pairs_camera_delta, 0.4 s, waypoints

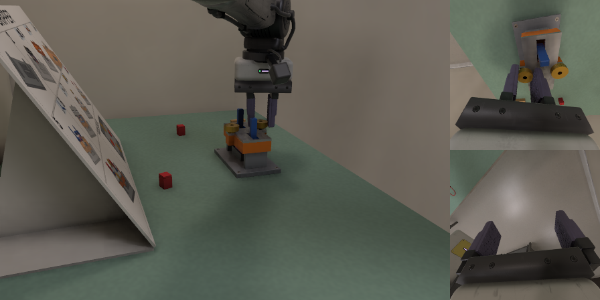R 368 -295 673, -12 96 25, 15 -24 96, 94. L 63 -56 713, -1 94 33, -100 -1 2, 23. Base. Camera 264, 1 -94 -33

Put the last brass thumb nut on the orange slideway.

R: position x=+0 y=+0 z=+0 | L: position x=+0 y=+0 z=+0 rotation rx=-0.1 ry=+0.0 rz=+0.0 grip=+15 | base forward=+0 left=+0 turn_left=+0.0
